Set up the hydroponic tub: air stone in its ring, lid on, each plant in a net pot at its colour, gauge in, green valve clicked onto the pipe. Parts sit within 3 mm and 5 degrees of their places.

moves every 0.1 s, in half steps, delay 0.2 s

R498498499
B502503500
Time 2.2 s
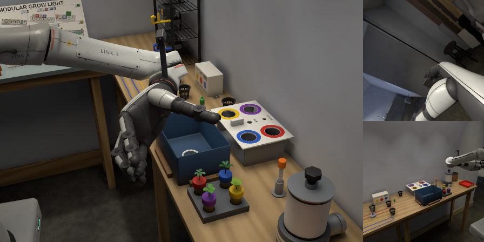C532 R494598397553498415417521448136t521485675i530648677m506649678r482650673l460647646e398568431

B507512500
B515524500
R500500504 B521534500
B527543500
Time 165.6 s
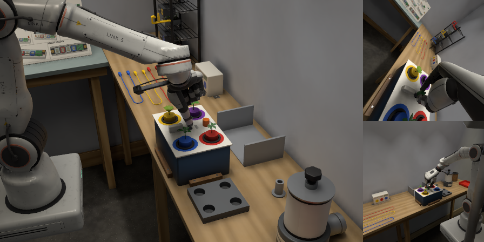C532 R501660517527596504490499599001t522552676i523585677m510564589r486561579l469560572e396563475

Rt507543480i507459480
Rt508547477i509455477r499500500
Rt505535486i506467486
Rt501512496i501488496r500500499
Rt500499500i500501500r501500500
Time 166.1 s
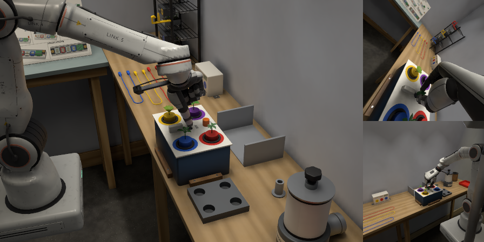C532 R501660517527596504490499599001t522552676i523585677m510564589r486562579l469560572e396562475

Rt500499500i499501500
Rt500498500i499501500
Rt500498500i499501500
Rt500493500i499505500m500499502r500499502l500499502
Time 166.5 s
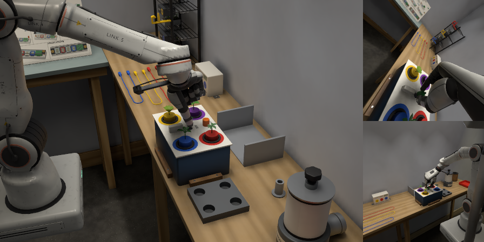C532 R501660517527596504490499599005t522550676i522587678m510564589r486562579l469560572e396562475

Rt500486500i500513500m500500503r500497506
Rt500488500i500511500m499498510r499498504l501497507
Rt500493500i500505500m499499506r499498508l501498504
Ri500499500m499498511l501498507
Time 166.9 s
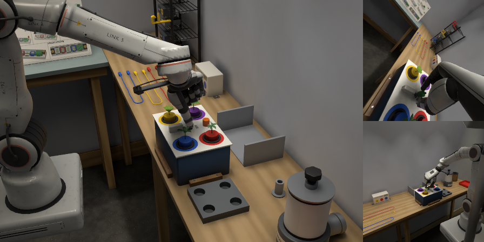C532 R501661517527596504490499599015t522542676i521593678m510563590r487560582l469559574e396563475

Rm500500508r500500505l501499506
Ri500498500m500500507r500500503l501499506
Rr500500503l500500503
Rl500500501
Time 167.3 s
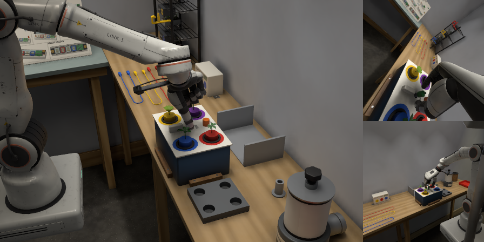C532 R501661517527596504490499599023t521535676i522599678m509561602r486558590l469556581e396563475

R498496499r500499502
R498484499l501500500
R498468499
R501454498
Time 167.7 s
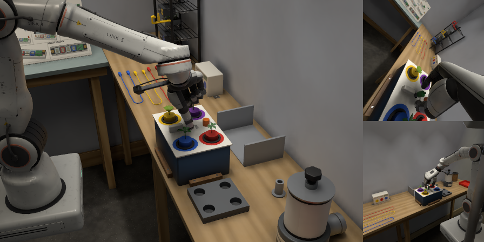C532 R501660517527596504490499599023t521535676i522598678m509561605r486558593l469556584e396562475

R501444498
R498438499
R498434499
R500432500
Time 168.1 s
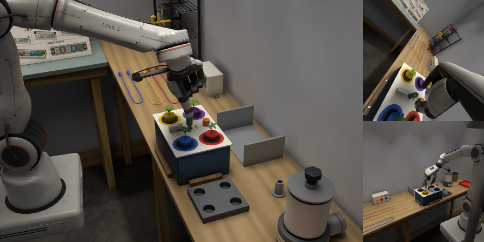C532 R501649517528596504490499599023t522535676i522598678m509561605r486557593l470556584e393562474

R501434498
R501448498
R500464500
R500482500
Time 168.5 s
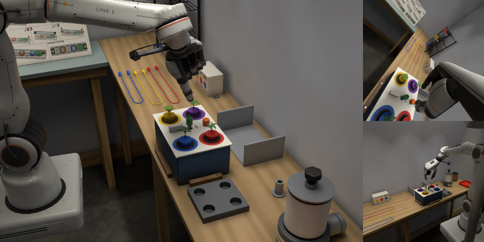C532 R501634517528596504490499599023t522535676i522598678m509561605r486557593l470556584e390562474

hold
hold
hold
hold
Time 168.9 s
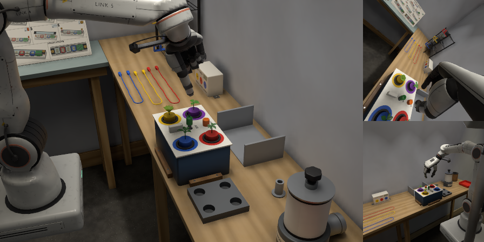C532 R501632518527596504490499599023t522535676i522598678m509561605r486557593l470556584e390562474

hold
hold
hold
hold
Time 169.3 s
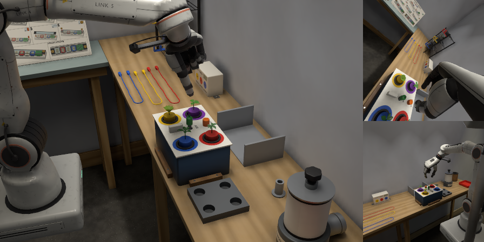C532 R501632518527596504490499599023t522535676i522598678m509561605r486557593l470556584e390562474

hold
hold
hold
hold
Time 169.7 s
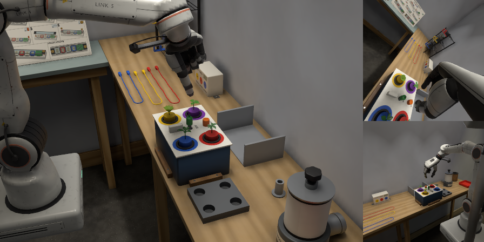C532 R501632518527596504490499599023t522535676i522598678m509561605r486557593l470556584e390562474

done
